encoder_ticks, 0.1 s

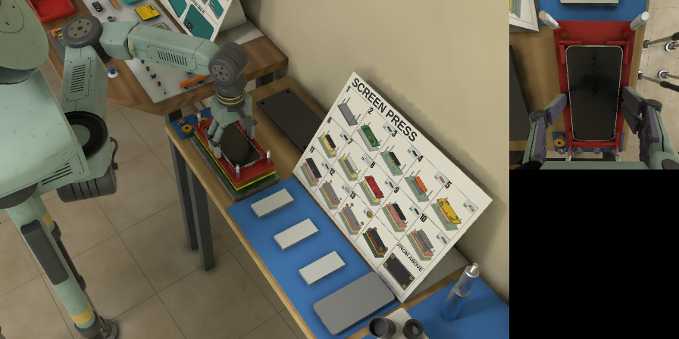R joints -72 97 78 129 77 95 32, 586 45 69, 0 0 -100, -100 0 0, 89. Torso joints 529. Camera 154 -799 1099, 32 55 -77, 86 -51 -1
1224,3147,2930,3514,2924,3134,2413,89,529

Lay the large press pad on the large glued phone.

1226,3151,2923,3512,2917,3137,2412,89,530
